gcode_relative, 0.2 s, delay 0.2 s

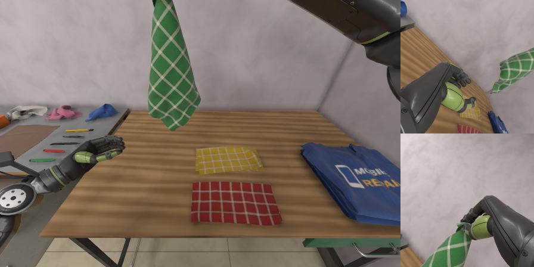R 552 94 1352, 71 41 -57, 50 28 82, 0, tips 13 38 124, 21 50 126, 5 50 125, -12 47 122, -27 49 109. L 462 247 995, 23 -97 5, -97 -23 -1, 34, tips 15 -22 124, 21 -71 126, 4 -71 125, -13 -72 122, -28 -74 109. Base. Head 0 36. Camera 123 2 1296, 80 0 -60, 0 -100 0

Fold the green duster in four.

T2 G91 G1 X16.7 Y-25.8 Z-1.9 A-6.3 B-1.0 C-2.2 S34.0
